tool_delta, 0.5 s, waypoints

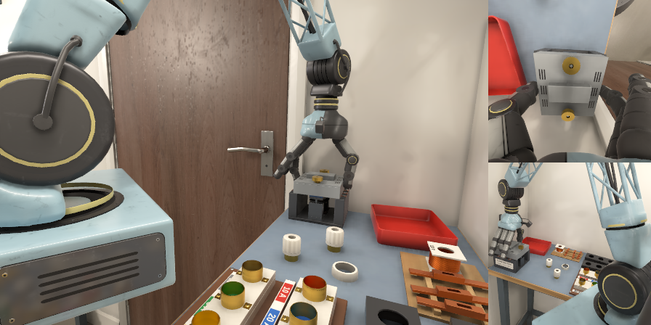R 205 158 698, -1 100 1, -90 -2 44, 107, tips 0 -67 176, 30 110 168, 0 63 178, -30 110 168. Camera 264, 0 17 99, 100 0 0

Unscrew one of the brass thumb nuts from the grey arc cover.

R507499500500500500486t500514500i500491506m500475499r500491506
